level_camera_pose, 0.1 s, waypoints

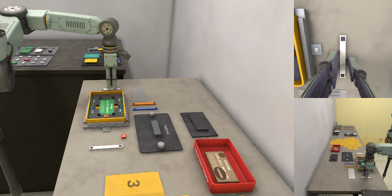R -145 425 921, 0 100 0, -14 0 99, 20. Base. Camera 459, 2 47 88, 100 -3 0
R464606480500600500486500599020 B500500500

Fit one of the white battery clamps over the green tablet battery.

R464607480500600500486500599020
